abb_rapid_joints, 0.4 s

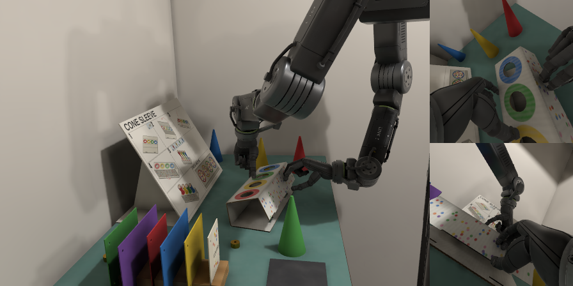R joints -8 11 -71 56 -114 -71 148, 276 -16 56, 75 24 -61, 63 0 77, 21, tips 13 22 104, 20 56 105, 4 55 104, -9 34 55, -18 32 49. L joints 24 15 -64 80 31 -63 -10, 379 9 75, -14 32 -94, -40 84 35, 48, tips 13 2 104, 13 -82 104, 5 -36 62, -8 -34 55, -18 -33 50. Torso joints 945. Base. Camera 45 951 440, 41 -87 -26, -91 -41 -5
T_ROB_R: MoveAbsJ [-7.6,11.3,-70.6,56.4,-114.2,-71.2,148.4], vmax, fine, tool0;
T_ROB_R: g_MoveTo 20.8;
T_ROB_R: Set_thumb [12.6,22.1,104.1];
T_ROB_R: Set_index [20.0,56.3,104.8];
T_ROB_R: Set_middle [3.9,54.8,104.4];
T_ROB_R: Set_ring [-8.7,34.1,55.3];
T_ROB_R: Set_little [-18.1,32.3,49.5];
T_ROB_L: MoveAbsJ [24.2,15.1,-64.2,80.4,31.0,-63.3,-9.7], vmax, fine, tool0;
T_ROB_L: g_MoveTo 48.5;
T_ROB_L: Set_thumb [13.1,1.9,103.6];
T_ROB_L: Set_index [12.8,-82.1,104.3];
T_ROB_L: Set_middle [5.4,-36.3,62.5];
T_ROB_L: Set_ring [-8.3,-33.7,55.1];
T_ROB_L: Set_little [-17.8,-33.2,49.6];
Set_torso [944.5];
Set_base [0.0,0.0,0.0];

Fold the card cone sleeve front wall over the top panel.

T_ROB_R: MoveAbsJ [-6.4,10.2,-70.6,53.1,-113.4,-70.2,150.5], vmax, fine, tool0;
T_ROB_R: g_MoveTo 12.1;
T_ROB_R: Set_thumb [12.6,27.7,104.1];
T_ROB_R: Set_index [20.0,52.0,104.8];
T_ROB_R: Set_middle [5.7,49.6,105.0];
T_ROB_R: Set_ring [-8.7,34.1,55.5];
T_ROB_R: Set_little [-17.4,32.4,49.2];
T_ROB_L: MoveAbsJ [21.2,18.0,-63.4,83.9,30.6,-58.5,-9.5], vmax, fine, tool0;
T_ROB_L: g_MoveTo 45.7;
T_ROB_L: Set_thumb [13.0,2.1,103.6];
T_ROB_L: Set_index [16.1,-75.7,105.4];
T_ROB_L: Set_middle [5.4,-36.3,62.6];
T_ROB_L: Set_ring [-8.4,-33.7,55.2];
T_ROB_L: Set_little [-17.7,-33.2,49.3];
Set_base [-0.1,-0.2,0.0];
